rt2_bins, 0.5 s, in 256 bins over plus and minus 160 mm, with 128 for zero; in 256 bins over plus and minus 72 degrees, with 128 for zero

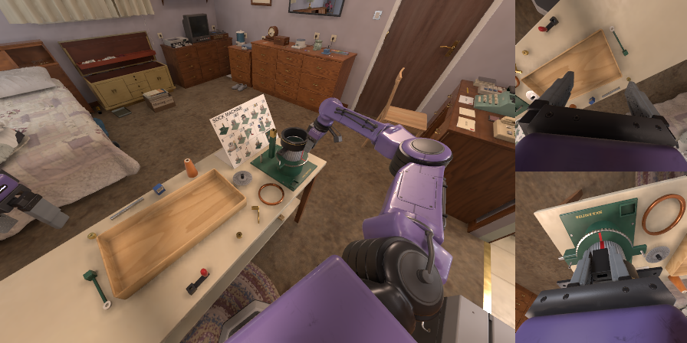R 533 -592 965, 20 6 -98, -27 96 0, 31. L 510 267 1150, 0 0 -100, 45 89 0, 94. Base. Head -32 47. Camera 119 -43 1484, 58 -36 -73, -53 -85 0

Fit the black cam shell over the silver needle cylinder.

0 128 128 96 128 128 128 199 128 128 128 128 128 128 0 128 128 128 128 128
